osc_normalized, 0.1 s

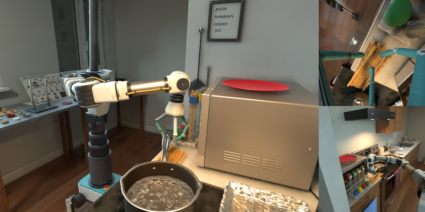R 647 -238 957, -6 -7 -100, 100 -4 -5, 46, tips 0 -30 170, 25 14 170, -25 15 170. Base. Camera 949 -994 1384, -41 86 -29, 90 44 2

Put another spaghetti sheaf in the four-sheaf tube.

[0.005, -0.005, -0.019, 0.010, -0.008, -0.008, 0.63, 0.000, 0.000, 0.000, 0.000, 0.000, 0.000, 0.000, 0.000, 0.000, 0.000, 0.000, 0.000]
